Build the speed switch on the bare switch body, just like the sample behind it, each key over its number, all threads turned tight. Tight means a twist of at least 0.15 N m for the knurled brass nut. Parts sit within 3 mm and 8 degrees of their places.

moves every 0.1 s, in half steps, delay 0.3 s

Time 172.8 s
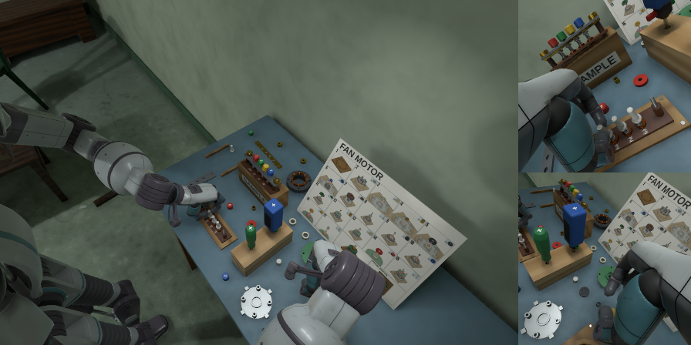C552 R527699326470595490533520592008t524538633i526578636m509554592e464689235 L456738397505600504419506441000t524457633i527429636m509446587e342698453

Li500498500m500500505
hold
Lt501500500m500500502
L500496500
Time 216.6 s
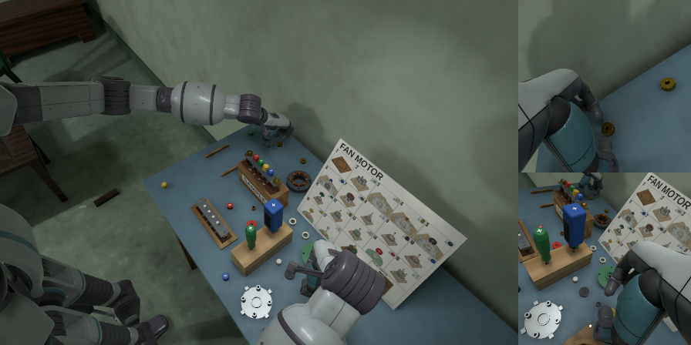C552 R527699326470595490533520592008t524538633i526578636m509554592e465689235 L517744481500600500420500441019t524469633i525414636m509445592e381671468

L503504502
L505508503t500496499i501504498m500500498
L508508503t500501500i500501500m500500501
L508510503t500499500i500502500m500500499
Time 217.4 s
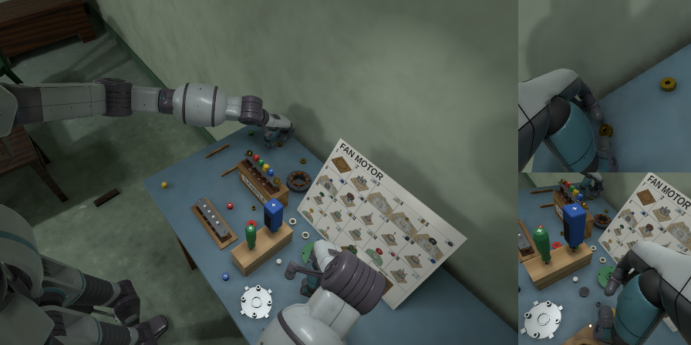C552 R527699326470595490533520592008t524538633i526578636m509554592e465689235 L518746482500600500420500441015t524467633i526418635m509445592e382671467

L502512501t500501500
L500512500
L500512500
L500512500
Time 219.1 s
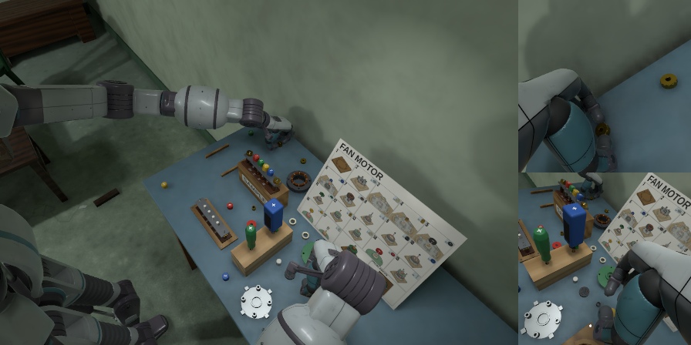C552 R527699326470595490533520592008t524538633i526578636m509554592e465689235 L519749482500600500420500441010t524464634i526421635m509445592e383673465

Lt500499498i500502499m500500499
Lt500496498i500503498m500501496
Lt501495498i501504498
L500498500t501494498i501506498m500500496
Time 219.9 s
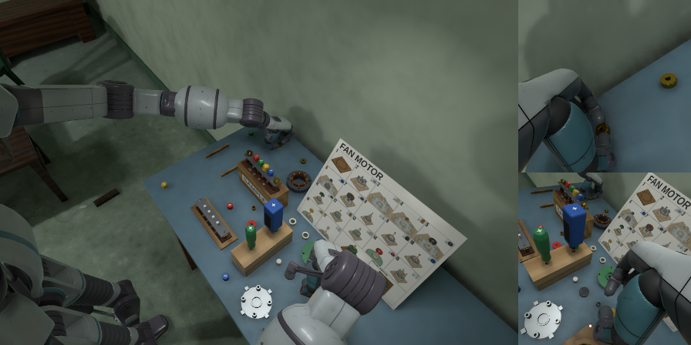C552 R527699326470595490533520592008t524538633i526578636m509554592e465689235 L519750482500600500420500441006t524462632i527425635m509446588e383673465

L467448488m500500496
L450454481
L428464473i501506497m500499497e430490533
L412474464e417490534
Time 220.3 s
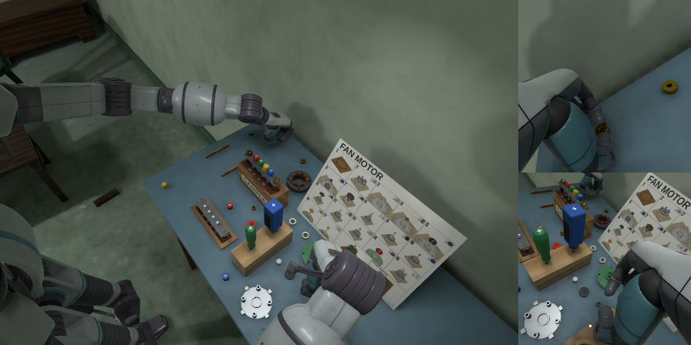C552 R527699326470595490533520592008t524538633i526578636m509554592e465689235 L518743482500600500420500441006t525462633i527426635m509446583e381671468

L403480460
L402488455
L403492450
L405494447e420492516
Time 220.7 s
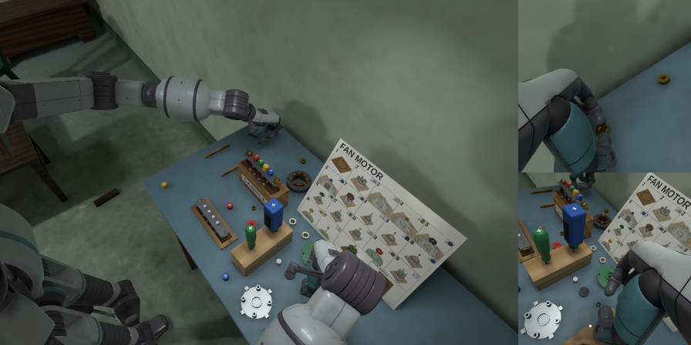C552 R527699326470595490533520592008t524538633i526578636m509554592e465689235 L504735477501600501420501441006t525462633i527426635m509445580e367669474

L409494442499502502500e426490514
L413494436e434492510
L419494427e444498502
L428492422e457502499
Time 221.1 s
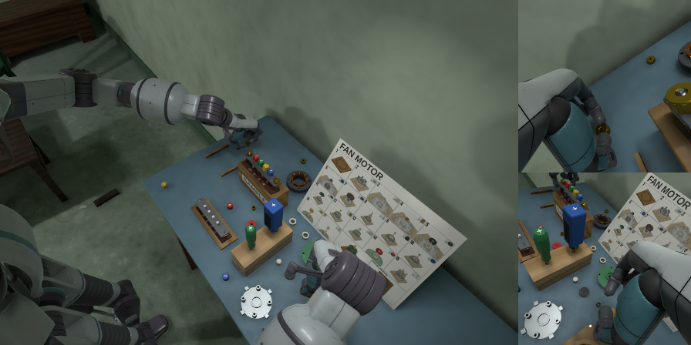C552 R527699326470595490533520592008t524538633i526578636m509554592e465689235 L485733467501600500420501440006t525462633i527426635m509445579e349669478

L440492413e470508493
L450496405e487516488
L462496399e503526482
L475496394e521534478
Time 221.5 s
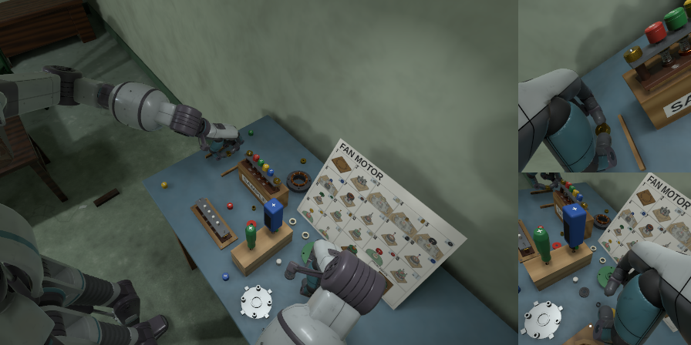C552 R527699326470595490533520592008t524538633i526578636m509554592e465689235 L468731453501600500419501441006t525462633i527426635m509445579e337668479

L487496390
L499494391
L509496391
L515498393e569550456
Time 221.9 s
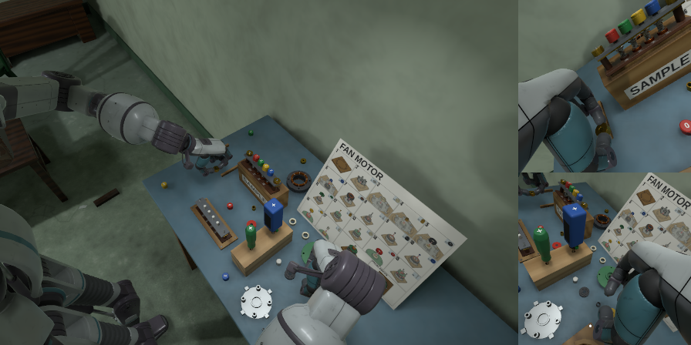C552 R527699326470595490533520592008t524538633i526578636m509554592e465689235 L460730434501600500419501441006t525462633i527426635m509445579e336673476

L521496392e575548453
L524498394e578546445
L528502395e579548438
L531506402e574544437
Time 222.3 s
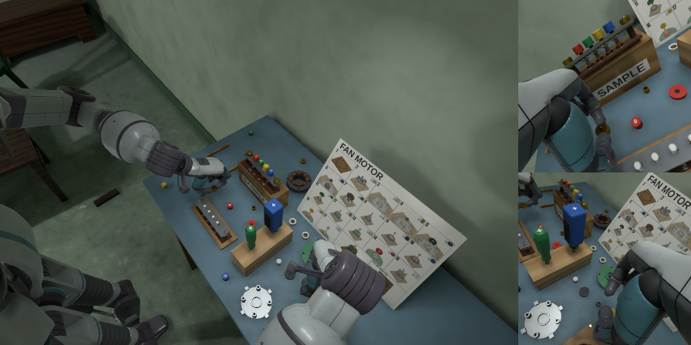C552 R527699326470595490532520592008t524538633i526578636m509554592e465689235 L460729412501600500419500441006t525462633i527426635m509445579e346683468

L528514409e565538441
L522520427
L516520450
L509516470
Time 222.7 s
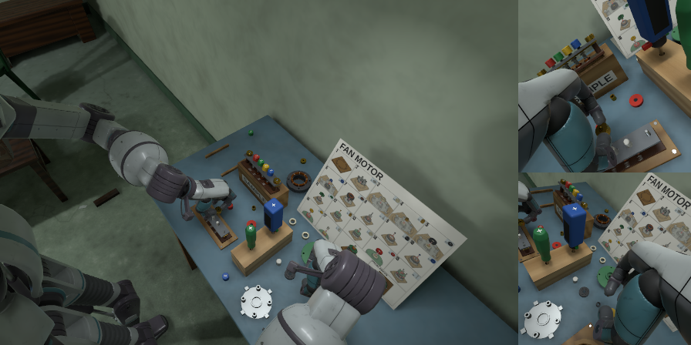C552 R527699326470595490532520592008t524538633i526578636m509554592e465689235 L466729391500600500419500441006t525462633i527426635m509445579e362692456

hold
L501502496
hold
Lt500495499i501507496m500499499
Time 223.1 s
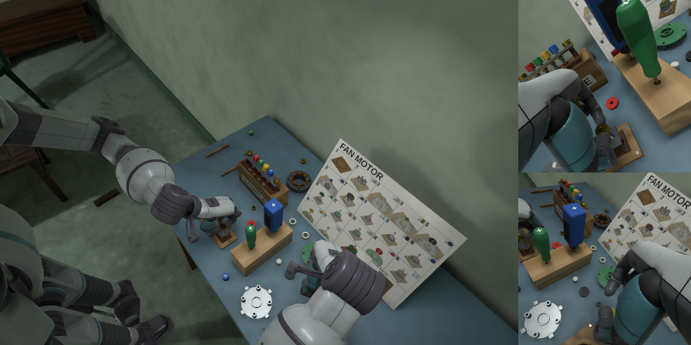C552 R527699326470595490532520592008t524538633i526578636m509554592e465689235 L469733379500600500419500441006t525462633i527426635m509445579e369697448

hold
L499500502
L499504502
L499506502
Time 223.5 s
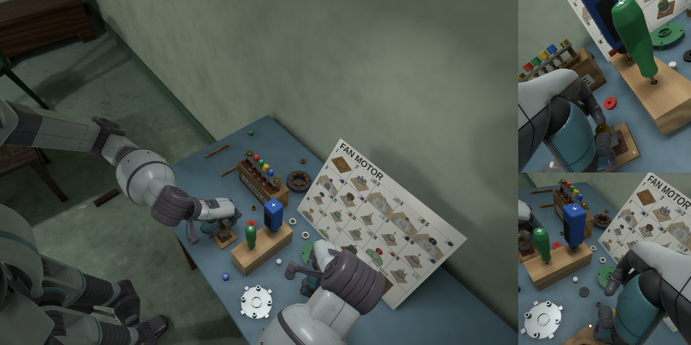C552 R527699326470595490533520592008t524538633i526578636m509554592e465689235 L469733379500600500419500441007t525462633i527426635m509444579e369698447

L498510499
L500510500
L500510500
L500510500
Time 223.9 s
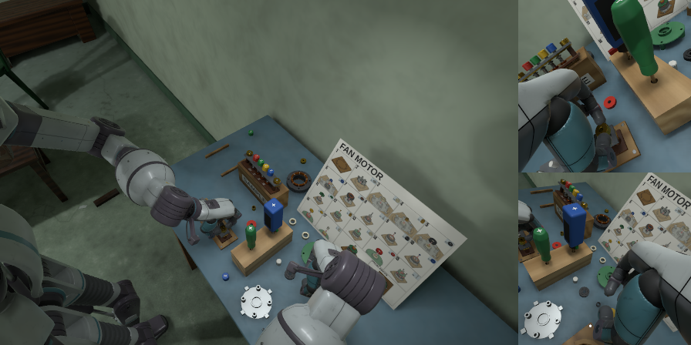C552 R527699326470595490533520592008t524538633i526578636m509554592e465689235 L469734379500600500419500441007t524462633i527426635m509444578e369698447

L500512500
L500512500
L500510500
L500500500
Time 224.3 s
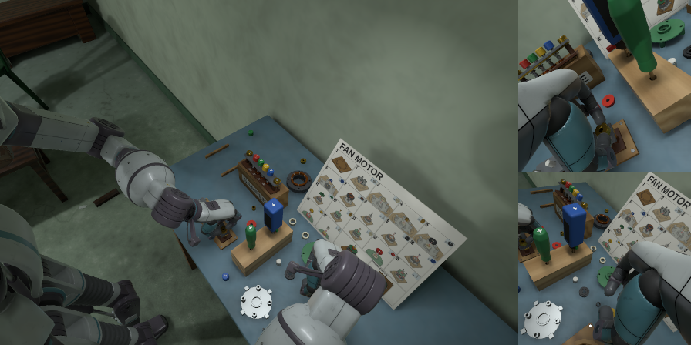C552 R527699326470595490533520592008t524538633i526578636m509554592e465689235 L469736379500600500419500441007t524462633i527426635m509444578e368698447

hold
hold
hold
hold
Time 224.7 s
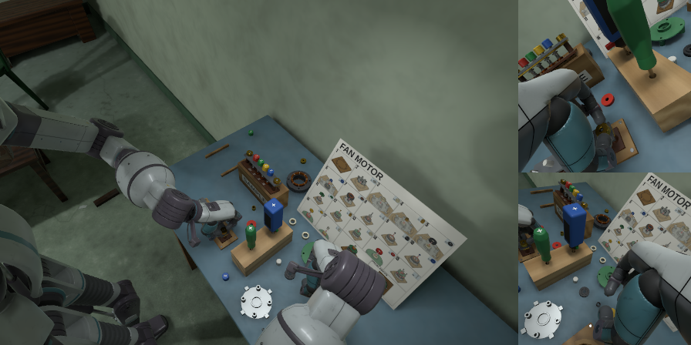C552 R527699326470595490533520592008t524538633i526578636m509554592e465689235 L469737379500600500419500441007t524462633i527426635m509444578e367699447

hold
Li501505498
L498500499t500499499i500500499m500500502
Lt500503500i500495500m500500503
Lm500500504
hold
Lm500500503
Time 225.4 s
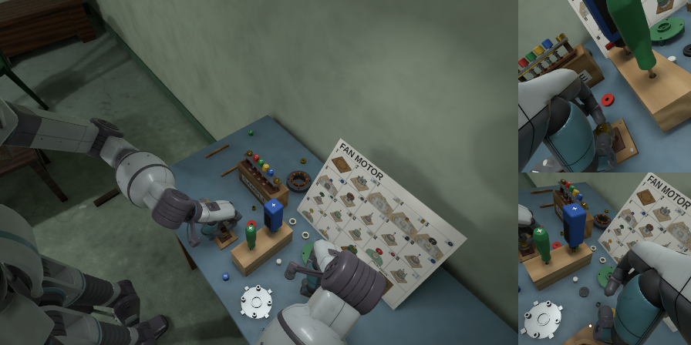C552 R527699326470595490533520592008t524538633i526578636m509554592e465689235 L469737379500600500419500441009t524463633i527424635m509444580e367699447

hold
Li500501500
Lt500498499i500504499m500500501
Lt501494499i501507499m500500502
Lt501492498i501509498
Lt499493499
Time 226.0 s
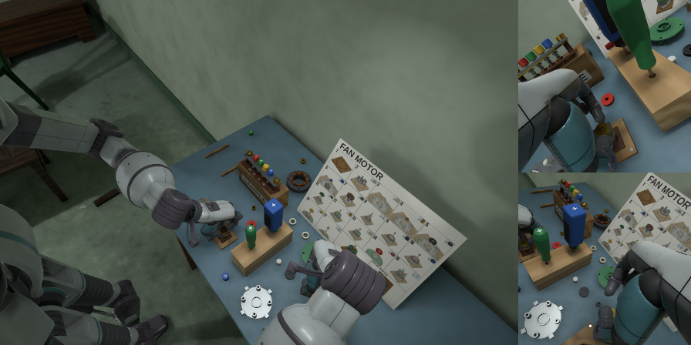C552 R527699326470595490533520592008t524538633i526578636m509554592e465689235 L469737379500600500419500441012t524465633i527421635m509444584e367699447

Li501506498
Lt497494499i503506498
Lt496494498i504507497
Lt496493498i505508497
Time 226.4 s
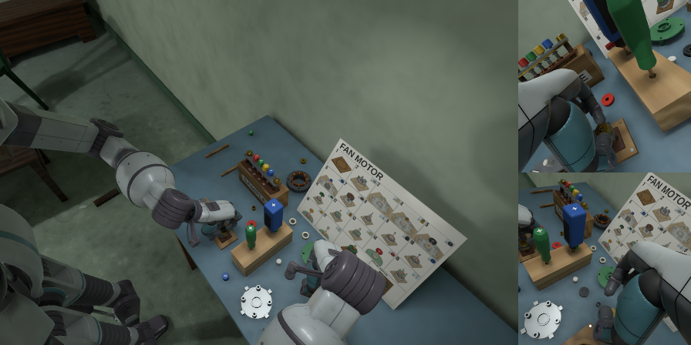C552 R527699326470595490533520592008t524538633i526578636m509554592e465689235 L469737379500600500419500441007t524462633i527426635m509444586e367699447

Lt496492498i504508497
Lt496492498i503509497m500500501
Lt497491498i502509497
hold
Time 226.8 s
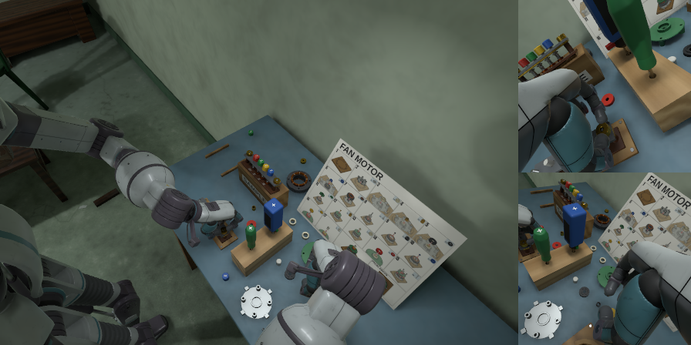C552 R527699326470595490533520592008t524538633i526578636m509554592e465689235 L469736379500600500419500441006t519461633i532426635m509444586e367699447

Lt497499500i502502500
Lt496502500i502498500
Lt497503500i503497500
Lt501505500i499495500
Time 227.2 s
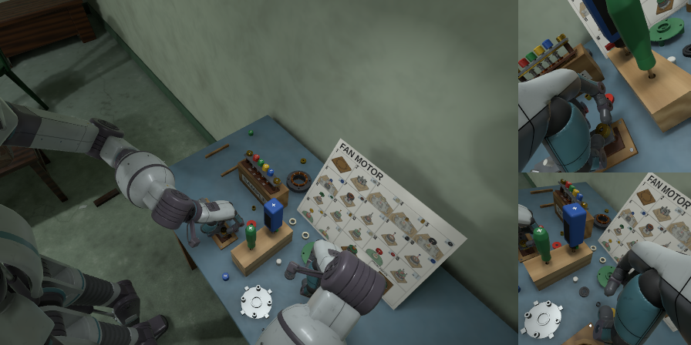C552 R527699325470595490533520592008t524538633i526578636m509554592e465689235 L469736379500600500419500441000t513458633i538430635m509444587e367699447

Lt508505500i494494500
Lt512505500i489494500
Lt512503500i489496500
Lt507500500i493501500
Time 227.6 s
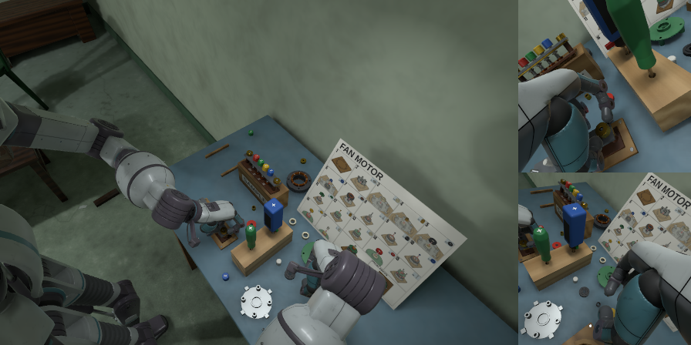C552 R527699326470595490533520592008t524538633i526578636m509554592e465689235 L469737379500600500419500441004t510460633i540427635m509444587e367699447

Lt503496499i497505499
Lt502493498i500508498
Lt500493499i501508498
Lt499494499
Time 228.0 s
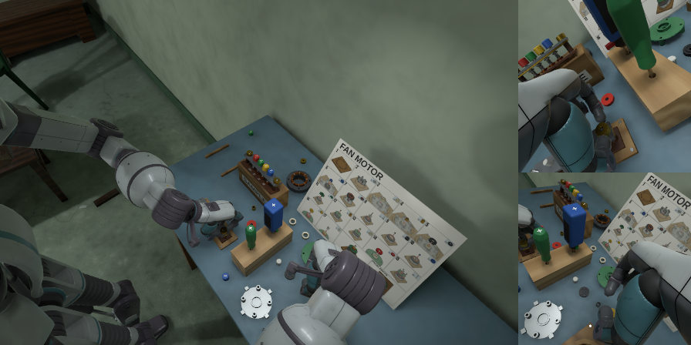C552 R527699326470595490533520592008t524538633i526578636m509554592e465689235 L469737379500600500419500441012t523465633i528422635m509444587e367699447

Lt498494499i502507498
Lt497493498i503507497
Lt496493498i504507497
Lt496492498i505508497
Lt496491498i504508497
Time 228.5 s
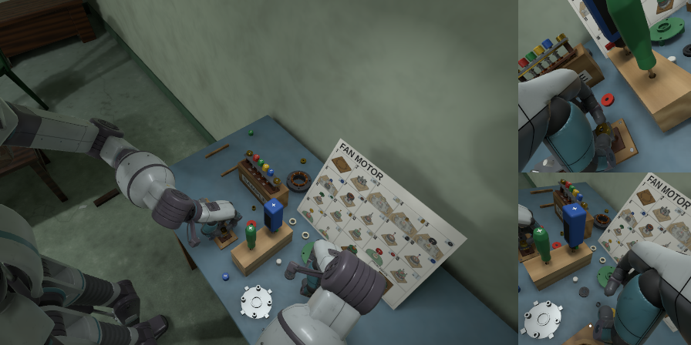C552 R527699326470595490533520592008t524538633i526578636m509554592e465689235 L469737379500600500419500441007t523462634i527425635m509444587e367699447

Lt497491498i503508497
Li501508497
Lt497498500i502502500
Lt497501500i503499500
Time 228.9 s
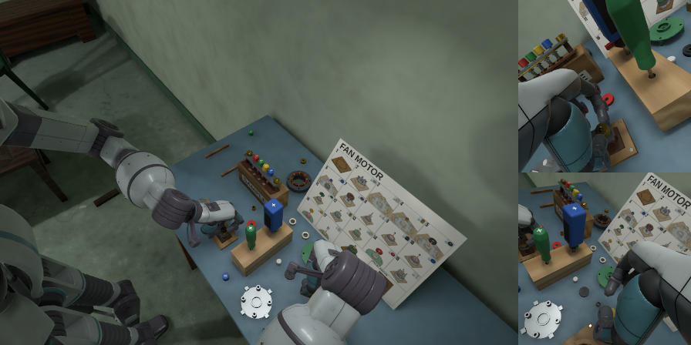C552 R527699326470595490533520592008t524538633i526578636m509554592e465689235 L469737379500600500419500441003t516459633i535428635m509444587e367699447

Lt496503500i503497500
Lt499504500i501496500
Lt505505500i496495500
Lt511505500i491494500
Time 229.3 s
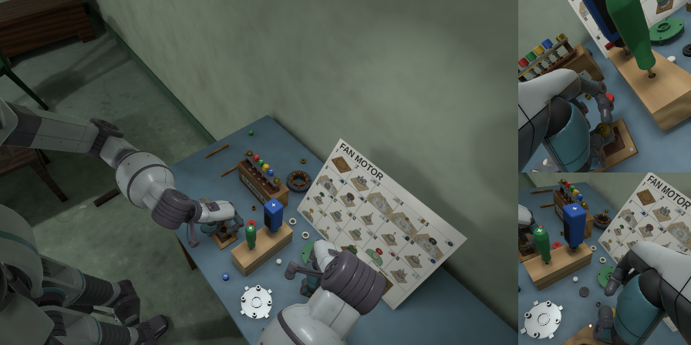C552 R527699326470595490533520592008t524538633i526578636m509554592e465689235 L469737379500600500419500441000t512458634i538430635m509444587e367699447

Lt513504500i489495500
Lt509502500i491499500
Lt504498499i495504499
Lt502494499i499508499
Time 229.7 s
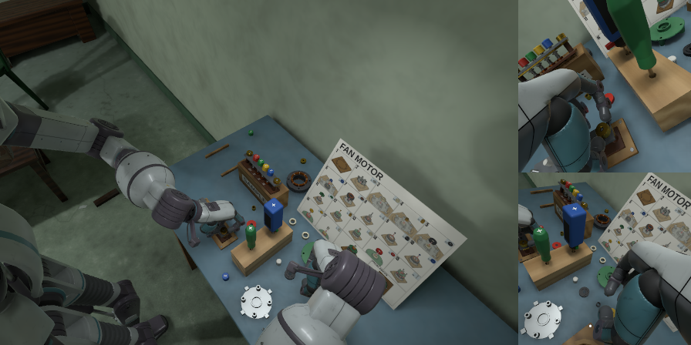C552 R527699326470595490533520592008t524538633i526578636m509554592e465689235 L469737379500600500419500441009t515463633i536424635m509444587e367699447

Lt501492498i500508498
Lt499494499i501507498
Li502506498
Lt497494499i503506498
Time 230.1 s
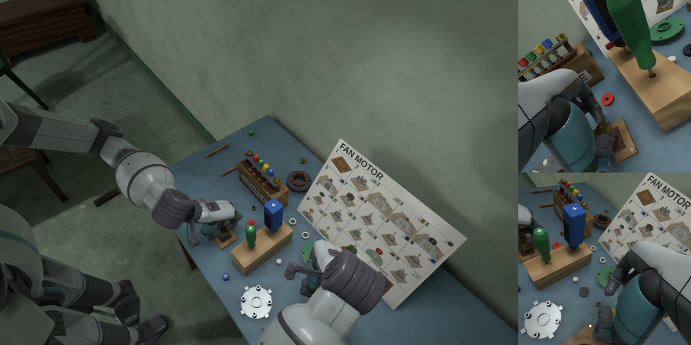C552 R527699326470595490533520592008t524538633i526578636m509554592e465689235 L469737379500600500419500441008t524463633i527425635m509444587e367699447

Lt497494498i504507497
Lt496493498i504507497
Lt496492498i504508497
Lt496492498i503508497
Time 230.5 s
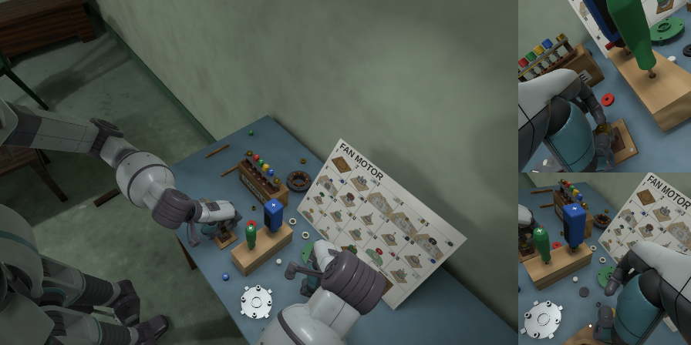C552 R527699326470595490533520592008t524538633i526578636m509554592e465689235 L469737379500600500419500441006t522461634i528426635m509444587e367699447

Lt498492499i502508498
Li500508498
Lt497500500i503501500
Lt495503500i503497500
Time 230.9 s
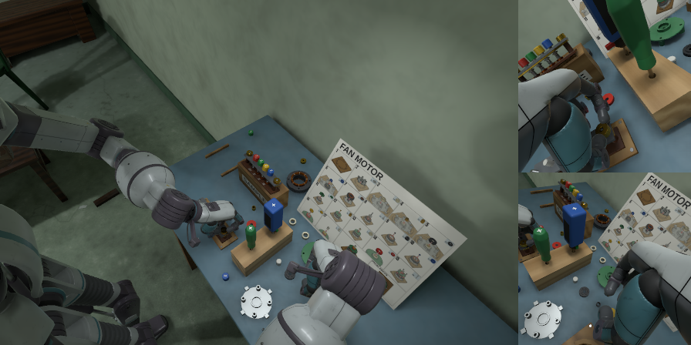C552 R527699326470595490533520592008t524538633i526578636m509554592e465689235 L469737379500600500419500441003t516459633i535428635m509444587e367699447

Lt497504500
Lt502505500i498495500
R500500500 Lt509505500i493494500
Lt513504500i489494500
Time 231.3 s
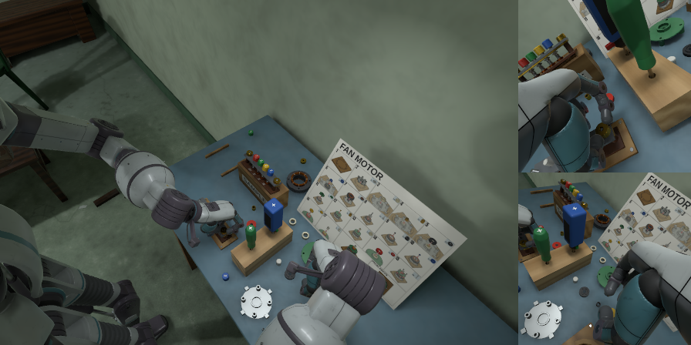C552 R527699326470595490533520592008t524538633i526578636m509554592e465689235 L469737379500600500419500441001t511458633i539430635m509444587e367699447

Lt511502500i490497500
Lt507499499i494502499
Lt503495499i498506498
Lt501493498i500508498
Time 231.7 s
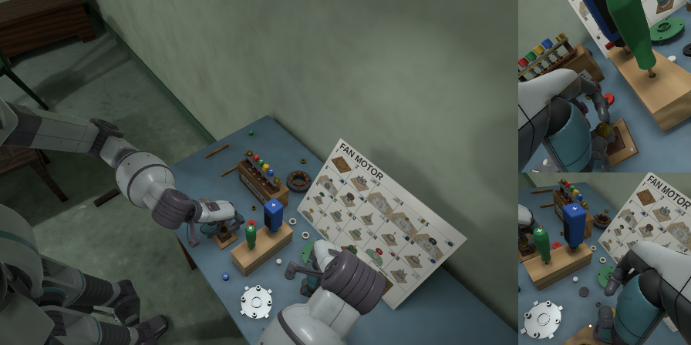C552 R527699326470595490533520592008t524538633i526578636m509554592e465689235 L469737379500600500419500441011t518464634i533423635m509444587e367699447

Lt499494499i500507498
Lt498495499i501506498
Lt497495499i502506498
Lt497494498i504507498
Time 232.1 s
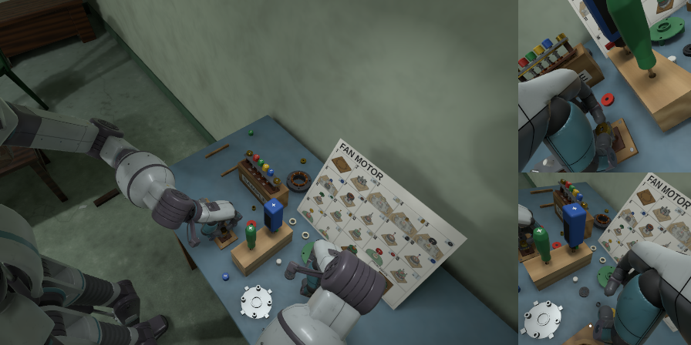C552 R527699326470595490533520592008t524538633i526578636m509554592e465689235 L469737379500600500419500441007t525462633i527425634m509444587e367699447

Lt496493498i505507498
Lt496493498i505508497
Lt496492498
Lt497492498i502508497
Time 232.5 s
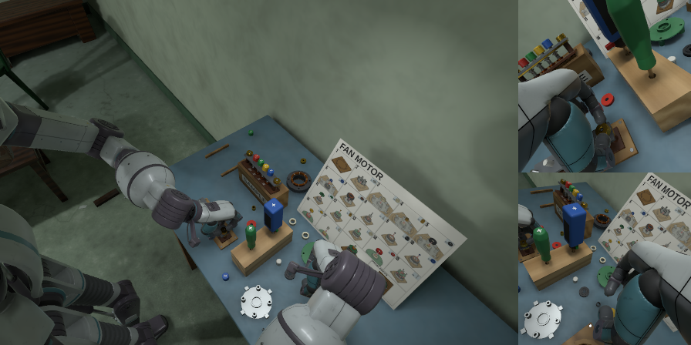C552 R527699326470595490533520592008t524538633i526578636m509554592e465689235 L469737379500600500419500441006t522461633i529426635m509444587e367699447

Lt498492499i500508498
Lt496498500i502502500
Lt496501500i503499500
Lt496503500i503497500
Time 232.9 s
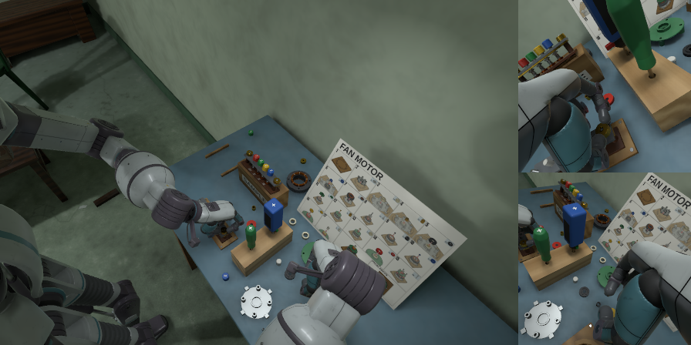C552 R527699326470595490533520592008t524538633i526578636m509554592e465689235 L469737379500600500419500441003t515459633i536428635m509444587e367699447

Lt500505500i501496500
Lt506505500i495494500
Lt512505500i490494500
Lt513504500i489495500
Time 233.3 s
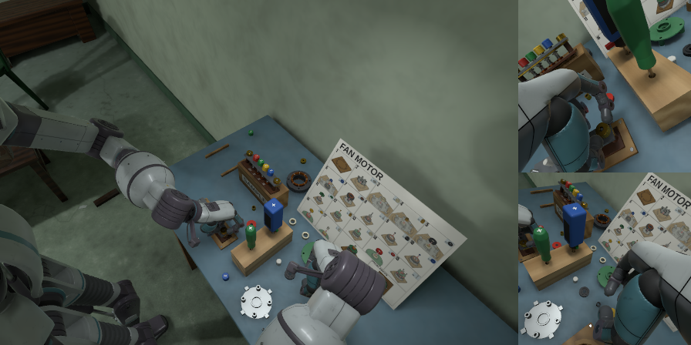C552 R527699326470595490533520592008t524538633i526578636m509554592e465689235 L469737379500600500419500441003t510459633i540428635m509444587e367699447

Lt508501500i492500499
Lt504497499i496505498
Lt501493499i499508498
Lt500493498i501508498
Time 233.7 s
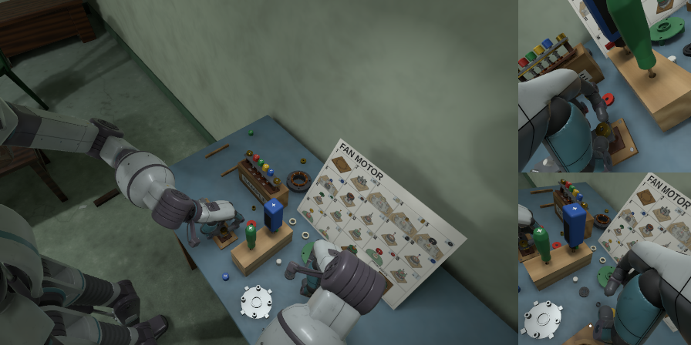C552 R527699326470595490533520592008t524538633i526578636m509554592e465689235 L469737379500600500419500441011t521465633i531422635m509444587e367699447

Lt499494499
Lt498495498i502506498
Lt497494498i503506498
Lt496494498i504507498
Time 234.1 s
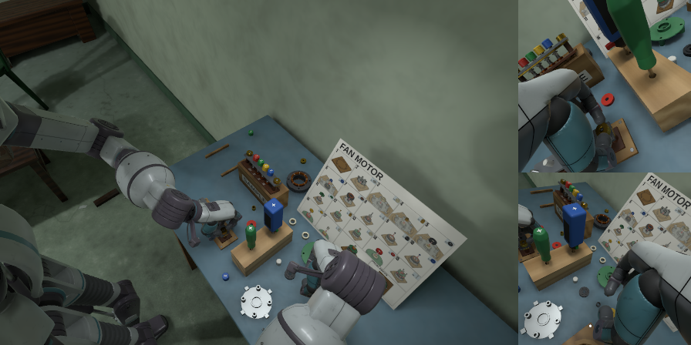C552 R527699326470595490533520592008t524538633i526578636m509554592e465689235 L469737379500600500419500441007t524462633i527426634m509444587e367699447

Lt496493499i505508498
Lt496492499i504508498
Lt497492498i503508497
Lt498492498i501508497
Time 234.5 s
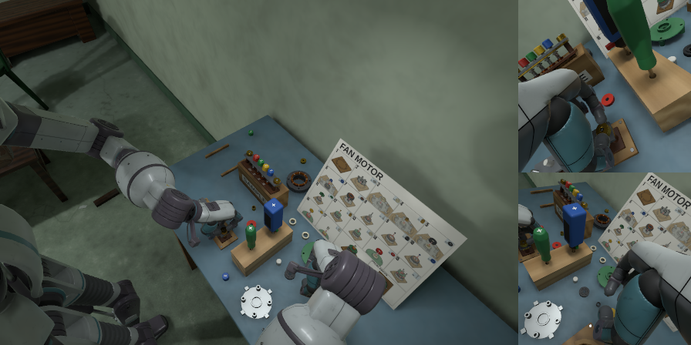C552 R527699326470595490533520592008t524538633i526578636m509554592e465689235 L469736379500600500419500441006t521461633i530426635m509444587e367699447

Lt496498500i502503499
Lt496500500i502500500
Lt496502500i503497500
Lt498504500i502496500
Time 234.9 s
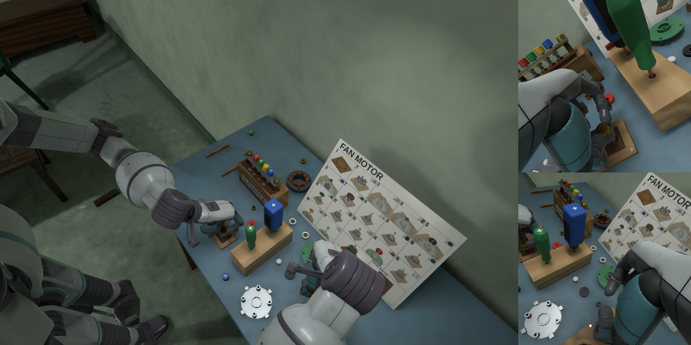C552 R527699326470595490533520592008t524538633i526578636m509554592e465689235 L469736379500600500419500441001t515458633i537429635m509444587e367699447

Lt503505500i497495500
Lt510505500i492494500
Lt513504500i488495500
Lt511502500i491498500
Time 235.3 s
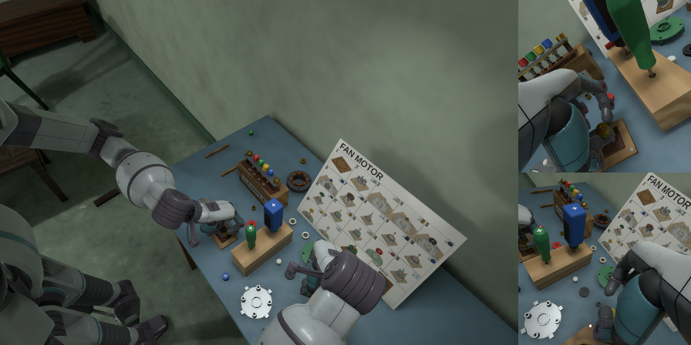C552 R527699326470595490533520592008t524538633i526578636m509554592e465689235 L469737379500600500419500441003t510460633i540428635m509444587e367699447

Lt506499499i495503499
Lt502495499i498507499
Lt501493498i500508498
Lt499494499i501507498
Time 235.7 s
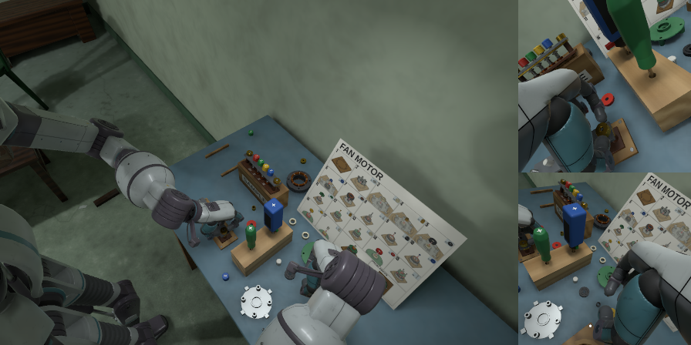C552 R527699326470595490533520592008t524538633i526578636m509554592e465689235 L469737379500600500419500441012t522465633i529422635m509444587e367699447

Li502506498
Lt497494499i503506498
Lt496494499i503507498
Lt495493498i504507497
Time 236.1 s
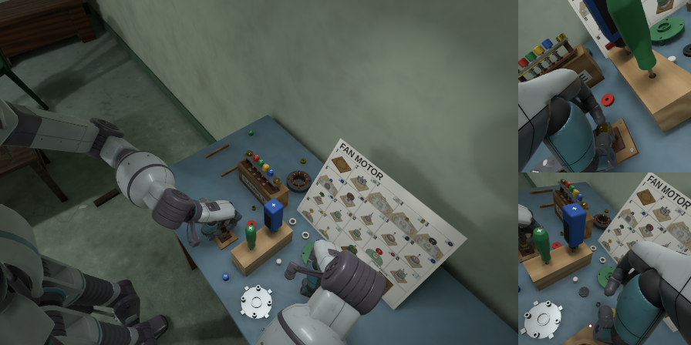C552 R527699326470595490533520592008t524538633i526578636m509554592e465689235 L469737379500600500419500441007t524462633i527426635m509444587e367699447

Lt496492498i504508497
Lt496492498i504509497
Lt497491498
Li500508497
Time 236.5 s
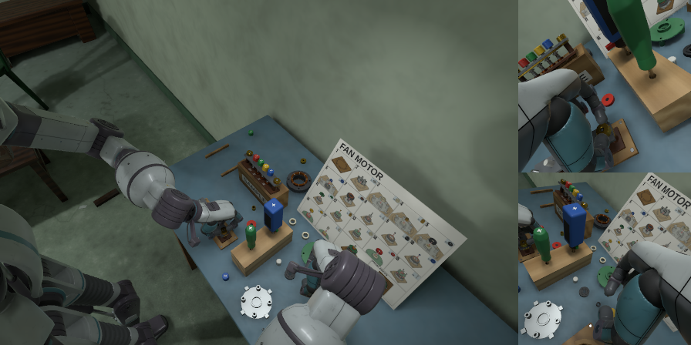C552 R527699326470595490533520592008t524538633i526578636m509554592e465689235 L469736379500600500419500441006t520461634i531426636m509444587e367699447

Lt497499500i502502499
Lt496502500i503498499
Lt497503500i503497500
Lt501505500i499495500
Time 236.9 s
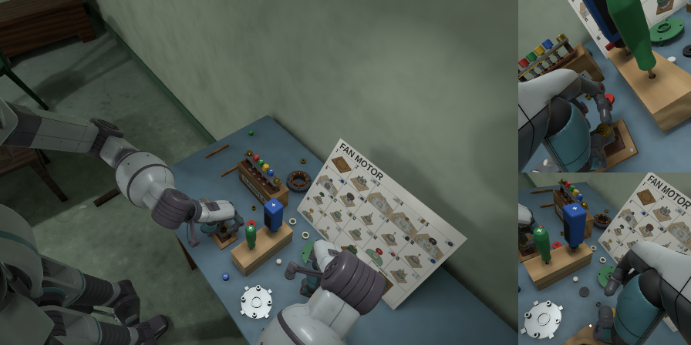C552 R527699326470595490533520592008t524538633i526578636m509554592e465689235 L469736379500600500419500441001t513458633i537429635m509444587e367699447

Lt508505500i494494500
Lt512505500i489494500
Lt512503500i489496500
Lt508500500i493501500
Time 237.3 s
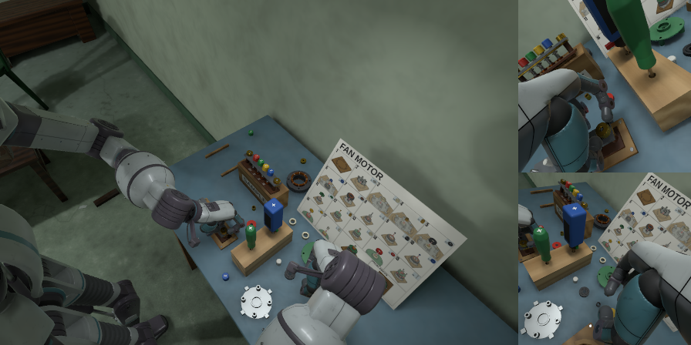C552 R527699326470595490533520592008t524538633i526578636m509554592e465689235 L469737379500600500419500441004t510460633i540427635m509444587e367699447

Lt504496499i497506499
Lt502493499i500509499
Lt500493498i501508498
Lt499494499
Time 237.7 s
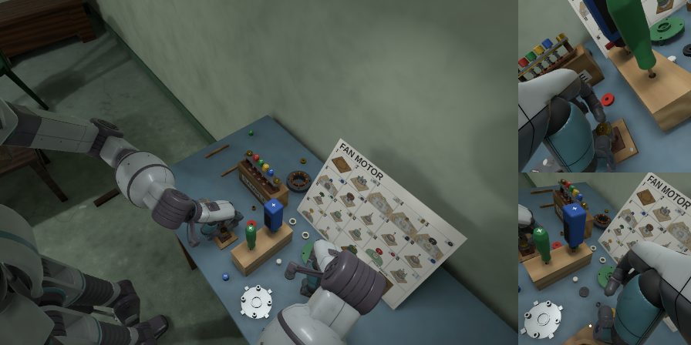C552 R527699326470595490533520592008t524538633i526578636m509554592e465689235 L469737379500600500419500441012t523465633i528422635m509444587e367699447

Lt498494498i503506497
Lt497494498
Lt496493498i504507497
Lt495492498i504508497
